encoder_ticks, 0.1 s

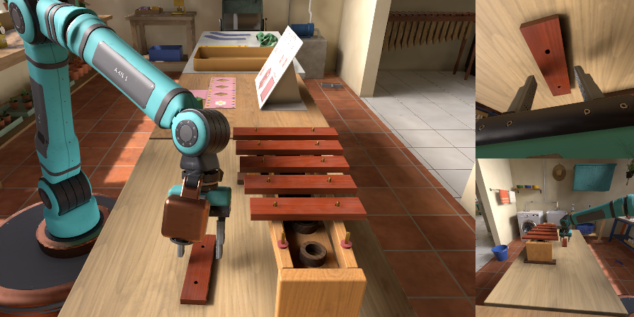R joints 43 11 100 -21 57 63, 549 -553 36, -5 -36 -93, 99 -13 0, 62. Camera 582 -1049 506, 7 87 -48, 100 -8 0
2542,2172,3191,1814,2701,2769,62

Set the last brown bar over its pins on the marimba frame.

2547,2181,3200,1808,2682,2772,62
